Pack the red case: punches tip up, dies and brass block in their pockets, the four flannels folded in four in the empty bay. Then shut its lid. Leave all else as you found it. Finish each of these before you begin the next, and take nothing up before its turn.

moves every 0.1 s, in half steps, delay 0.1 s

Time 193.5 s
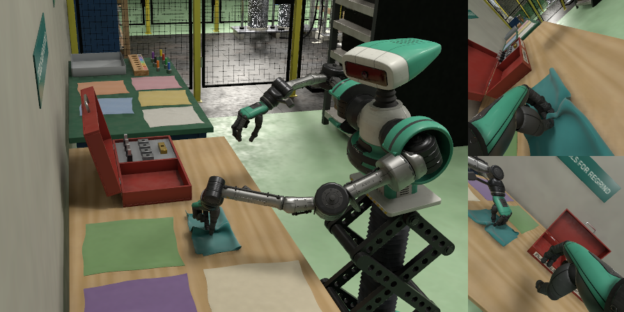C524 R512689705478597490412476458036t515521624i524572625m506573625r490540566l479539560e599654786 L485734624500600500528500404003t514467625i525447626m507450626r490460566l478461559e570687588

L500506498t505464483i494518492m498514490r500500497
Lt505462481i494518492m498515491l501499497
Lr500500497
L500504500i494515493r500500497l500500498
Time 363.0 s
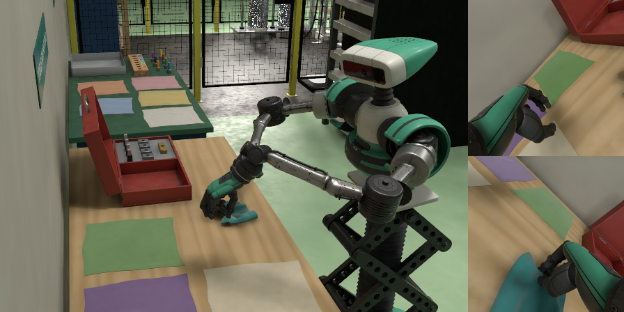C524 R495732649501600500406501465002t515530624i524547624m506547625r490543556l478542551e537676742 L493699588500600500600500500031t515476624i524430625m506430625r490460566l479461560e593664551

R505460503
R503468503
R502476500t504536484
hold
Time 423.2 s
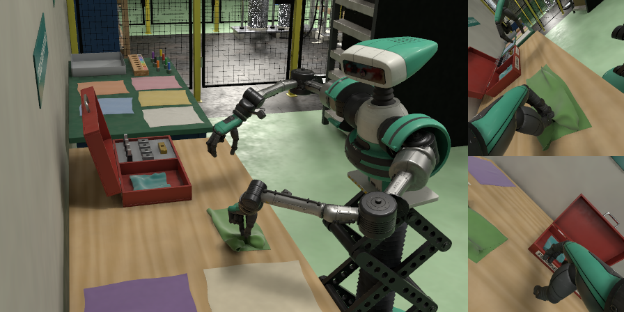C524 R493701699492600496410491457056t515511624i524582625m507582625r490540566l478539560e569658782 L513729609499600502528502404000t513460623i523454624m505451625r490457556l478458551e594678554

L502520490e503500497
L501512494
hold
hold
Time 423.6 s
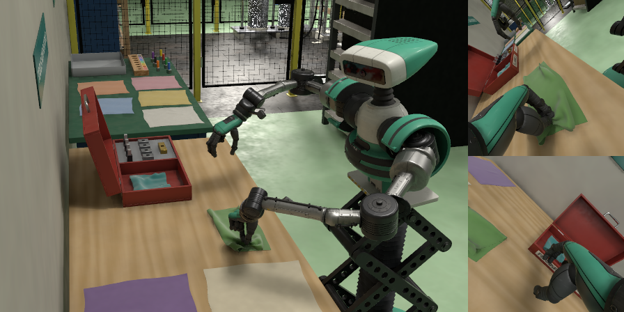C524 R493701699492600496410491457056t515511624i524582625m507582625r490540566l478539560e569659782 L513733607499600502528502404000t512460623i523454624m505451625r490457556l478458551e595678553

L502500500
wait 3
Lt506472486i496512494m499513492r500500501l500500501
Lt504490496i500497500m500498498r500501504l501502502
Lt503512500i502481502m501481500r500502508l501503507
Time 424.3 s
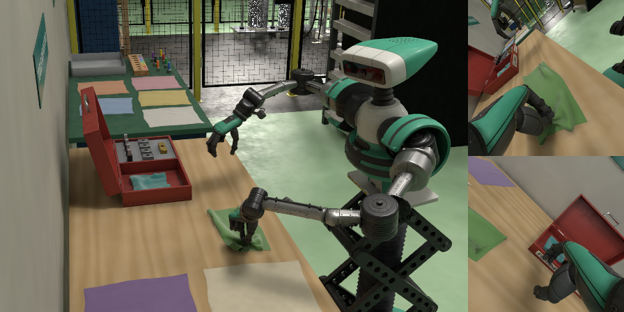C524 R493701699492600496410491457056t515511624i524582625m507582625r490540566l478539560e569659782 L514733607499600502528502404000t512460623i523454624m506451625r490457556l478458551e595678553

Lt503521501i502475501m500477501r500501505l501502507
Lt502525502i500478500m500478501l500501506
Lt500514501i499486499m500489500r500500502
Li499495500m500497500
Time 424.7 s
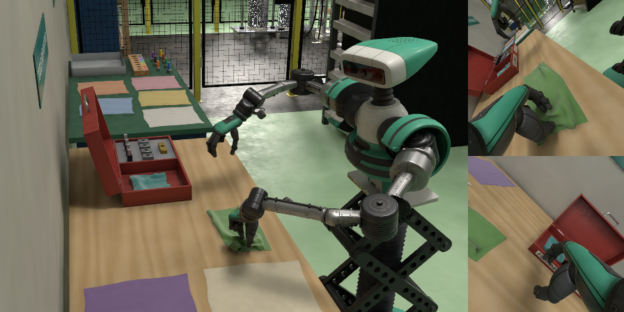C524 R493701699492600496410491457056t515511624i524582625m507582625r490540566l478539560e569659782 L513733607499600502528502404025t515473624i525434626m506432625r490459562l479461558e595678553

Lt500499500r500500502
Lr500500502
hold
hold
Lr500501501
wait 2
L502484492502498500500
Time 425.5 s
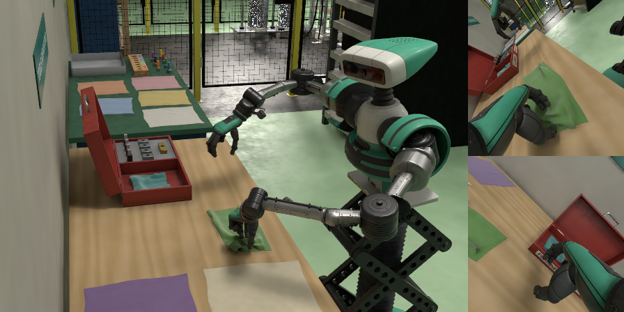C524 R493701699492600496410491457056t515511624i524582625m507582625r490540566l478539560e569659782 L513733607499600502528502404040t515481624i524426626m506425625r490460566l478461559e595678553

L503468486
L504458482504498501500
L504460484504498501500
L503466486504498499500
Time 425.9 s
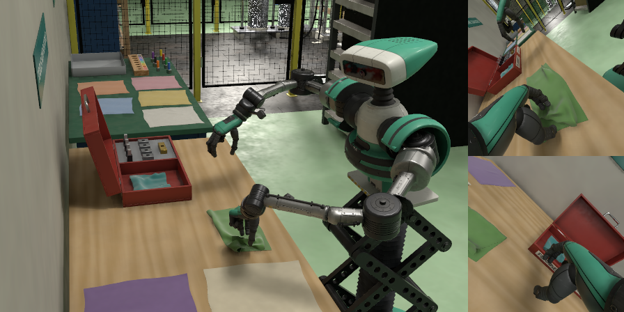C524 R493701699492600496410491457056t515511624i524582625m507582625r490540566l478539560e569659782 L514728605499600503529503404040t515481624i524426626m506425625r490460566l478461559e597677551

L502474490
hold
hold
hold
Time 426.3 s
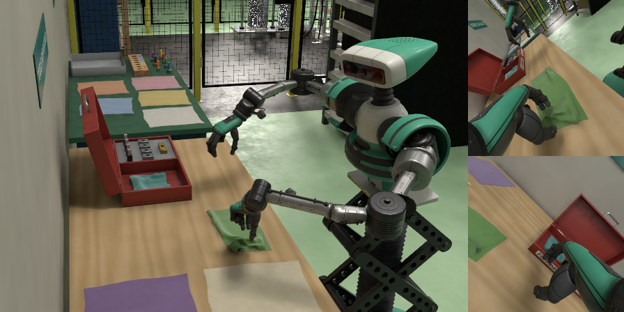C524 R493701699492600496410491457056t515511624i524582625m507582625r490540566l478539560e569659782 L514723603499600505530505405040t515481624i524426626m506425625r490460566l478461559e598675550

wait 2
R501504486500500502500t500506500i500495500m500495500 L499498504
R501512469 L497498505
R499520449499500504500i500495500m500495500 L493500511
R499526434t500504500i500495500m500495500 L489500512
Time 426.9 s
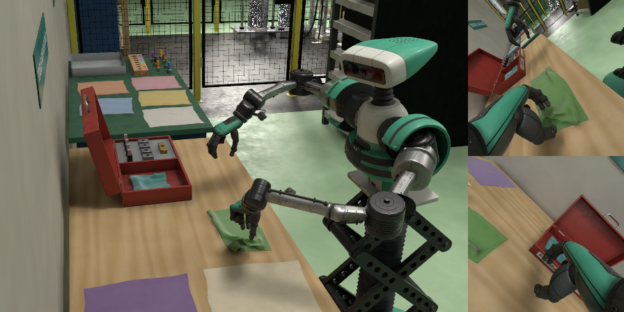C524 R493702698492600496410491458051t515514624i524580625m507580625r490540566l478539560e567659781 L514723603499600505530505405040t515481624i524426626m506425625r490460566l478461559e597676551

R500528426497498503500t500504500m500495500 L488500516
R502528427497500503500i500496500m500495500 L488500516500500502500
R502528429499500506500t500504500i500496500m500495500 L491502514
R502530429499500504500t500504500i500496500m500495500 L491502514
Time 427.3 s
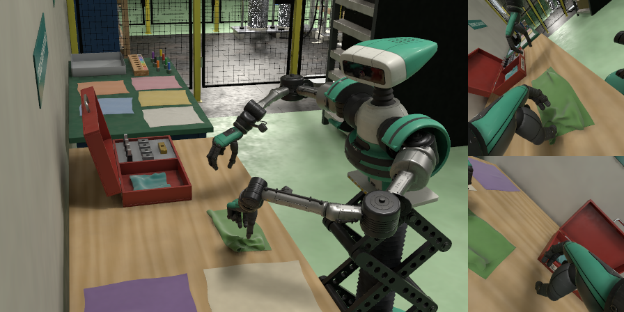C524 R493708683489599495410488457039t515520624i524574625m507573625r490540566l478539560e558663774 L512723606499600505530505405040t515481624i524426626m506425625r490460566l478461559e595676552

R502532429497500503500t500504500i500496500m500495500 L491506512
R501534431497500503500t500504500i500496500m500495500 L493512511498500500500
R505538433499500504500t500504500i500496500m500495500e464522451 L496516509
R504540435499500504500t500504500i500496500m500495500e466522449 L498516508496500499500
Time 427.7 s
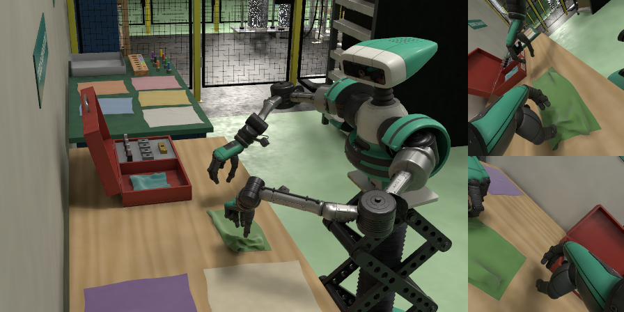C524 R494715668487599494411486458029t515524624i524569625m506567625r490540566l478539560e549669764 L510724609499600504530505405040t515481624i524426626m506425625r490460566l478461559e593677554

R504542435497500505500t500504500i500496500m500495500 L499516504496500499500
R505548442t500504500i500496500m500495500 L500518502496500499500
R504548456t500505500i500496500m500495500 L500514502
R502546472500500502500t500505500i500496500m500495500 L500512502498500500500
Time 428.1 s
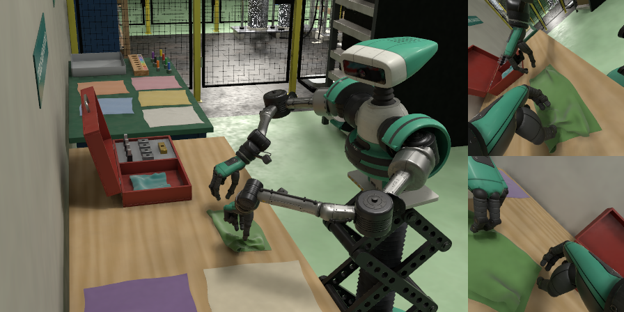C524 R494723655485599493411483458019t515528624i524564625m506561625r490540566l478539560e543674754 L510728610499600502530502405040t515481624i524426626m506425625r490460566l478461559e592677555

R503538488t500505500i500496500 L500510502498500500500
R503528497t500505500i500496500 L502506502
R502516502t500505500i500496500 L502504500498500500500
Rt500504499i500499500m500498499
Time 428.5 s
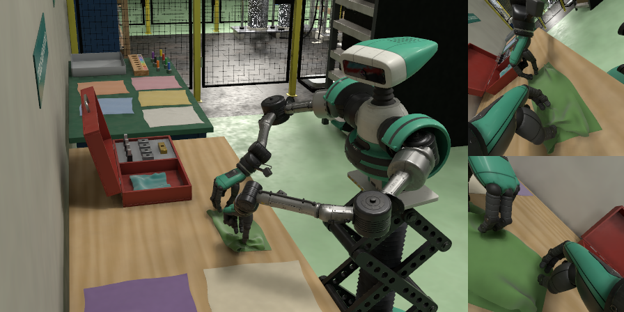C524 R495732652484598493411482458008t515534624i524559625m506556625r490540566l478539560e542678750 L509730610500600501530501405040t515481624i524426626m506425625r490460566l478461559e591678556

Rt501511496i499495498m499494497r500500498l501501498
R500498500t500502500i500499500m500499500r500500501l501500500
Rt500507498i499497499m500498499r500500499l500500499
Rt501510496i499495498m500496498r500500497l500500497
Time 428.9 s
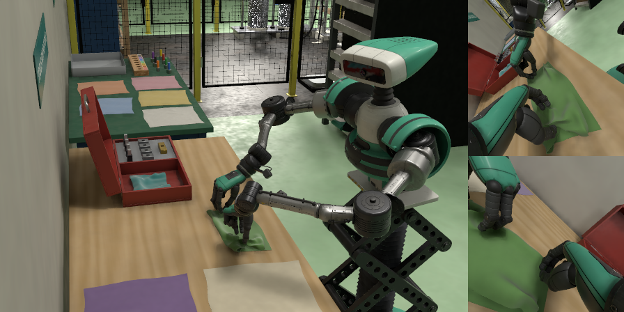C524 R495732652484598492411482458000t516542622i523555624m506552624r490540565l479539559e542678750 L510730610500600500530500405040t515481624i524426626m506425625r490460566l478461559e591678556

Rt499496501i501501501m500503501r500500501l500500501 L500498500
R500502500l500500501
R500504500r500500502
R500506500r500500501
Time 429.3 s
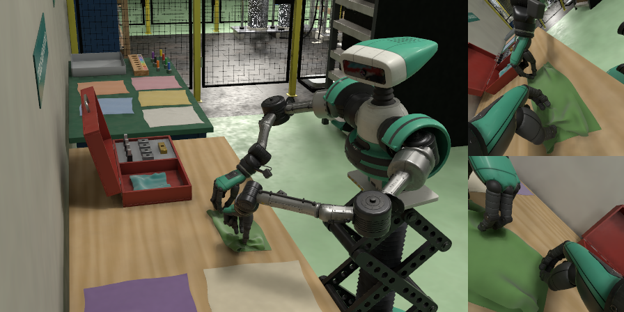C524 R495732652484598492411482458000t516542623i523555625m506553624r490540564l479539558e542678750 L510730610500600500530500405040t515481624i524426626m506425625r490460566l478461559e591678556

R500506500
R502506500
R502506500
R500506500
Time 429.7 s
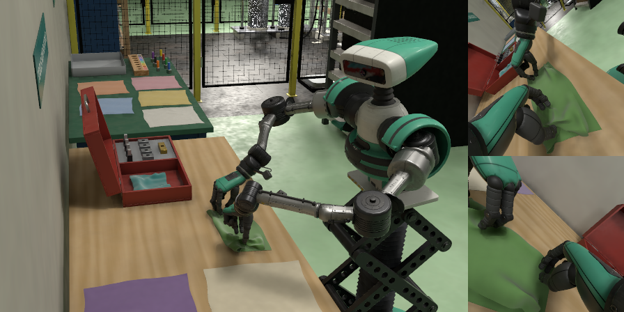C524 R495734652484598493411482458003t515538624i524556626m506556625r490540566l478539559e542679750 L510730610500600500530500405040t515481624i524426626m506425625r490460566l478461559e591678556

R500504500
R500504500
hold
hold
Rt501499501 L500506500498500500500
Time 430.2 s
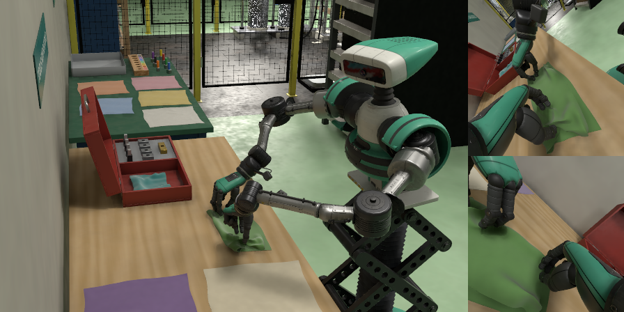C524 R495734652484598492411482458003t515539624i524556626m506556625r490540566l478539559e542679750 L510730610500600500530500405040t515481624i524426626m506425625r490460566l478461559e591678556

R500506500 L498512498494500499500
Rt501498501 L502518492492500498500
L504516482494500499500e501494496
L506512475496500499500
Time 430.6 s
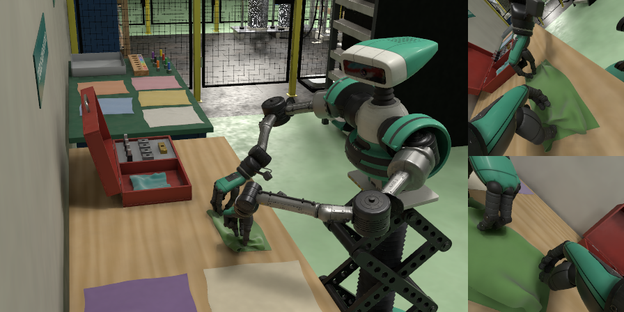C524 R495734652484598492411482458002t515539624i524556626m506556625r490540566l478539559e542679750 L510733609501600496530496405040t515481624i524426626m506425625r490460566l478461559e591678556

L507504469
Rt501497501 L507500469
L509500469
L509500469
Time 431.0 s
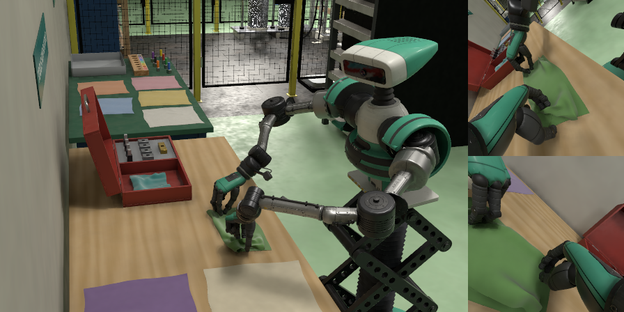C524 R495734652484598492411482458002t515539624i524556626m506556625r490540566l478539559e542679750 L511734604501600495530495405040t515481624i524426626m506425625r490460566l478461559e593677554

Rt501496501 L509502469
L508502467
R500506500 L508502467
Rt501496501 L508500467
